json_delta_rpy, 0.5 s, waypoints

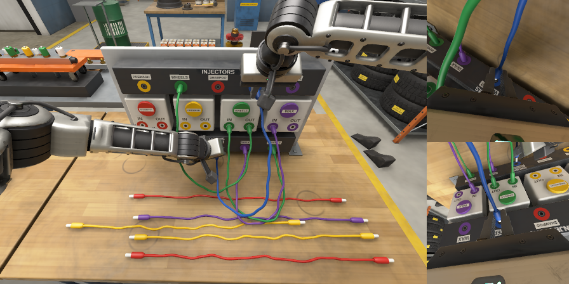R 540 -112 299, 53 -1 -85, 2 100 0, 13. L 541 -8 57, 52 -35 -78, 2 91 -41, 13. Base. Head 0 46. Camera 121 0 555, 70 0 -72, 0 -100 0

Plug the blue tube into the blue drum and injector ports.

{"right": {"position": {"x": 6.5, "y": -0.3, "z": -0.3}, "rotation": {"roll": 0.3, "pitch": 0.2, "yaw": 0.0}, "grip": 0.00}, "left": {"position": {"x": 6.7, "y": -0.4, "z": -0.6}, "rotation": {"roll": 0.0, "pitch": 0.0, "yaw": 0.1}, "grip": 0.00}, "base": {"forward": 0.2, "left": 0.0, "turn_left": 0.0}}
